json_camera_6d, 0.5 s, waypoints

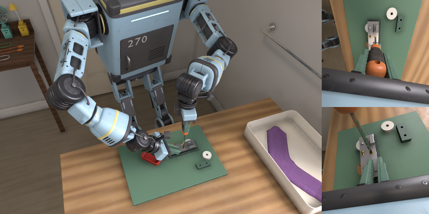R 66 183 1072, 73 27 63, 33 68 -66, 10. L 95 72 983, 1 69 72, 11 72 -69, 31. Base. Camera 942, -1 -70 -72
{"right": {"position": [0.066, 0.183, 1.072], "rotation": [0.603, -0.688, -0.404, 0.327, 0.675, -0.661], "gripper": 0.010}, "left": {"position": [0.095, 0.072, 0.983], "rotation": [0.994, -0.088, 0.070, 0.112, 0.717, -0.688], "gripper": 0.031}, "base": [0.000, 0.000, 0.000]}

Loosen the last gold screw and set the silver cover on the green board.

{"right": {"position": [0.066, 0.183, 1.072], "rotation": [0.603, -0.687, -0.405, 0.325, 0.676, -0.662], "gripper": 0.000}, "left": {"position": [0.096, 0.071, 0.982], "rotation": [0.564, 0.595, -0.573, -0.826, 0.414, -0.383], "gripper": 0.000}, "base": [0.000, 0.000, 0.000]}
